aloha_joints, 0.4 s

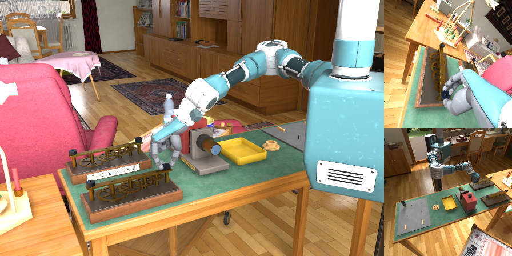R joints 99 46 -106 119 59 -55 60, 509 -44 92, -1 1 -100, 90 44 0, 12, tips 9 32 123, 24 61 125, 5 58 124, -10 43 56, -22 42 51. Torso joints 598. Base. Camera 7 810 553, 41 -85 -34, -90 -44 -1
[1.730, 0.803, -1.858, 2.084, 1.034, -0.958, 1.040, 0.13, 0.009, 0.032, 0.123, 0.024, 0.061, 0.125, 0.005, 0.058, 0.124, -0.010, 0.043, 0.056, -0.022, 0.042, 0.051, 0.598, 0.000, 0.000, 0.000]

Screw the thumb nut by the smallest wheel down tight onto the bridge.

[1.711, 0.725, -1.830, 2.111, 0.928, -1.203, 1.410, 0.00, 0.026, 0.066, 0.107, 0.020, 0.039, 0.115, 0.005, 0.045, 0.118, -0.010, 0.044, 0.055, -0.021, 0.042, 0.051, 0.598, 0.000, 0.000, -0.001]
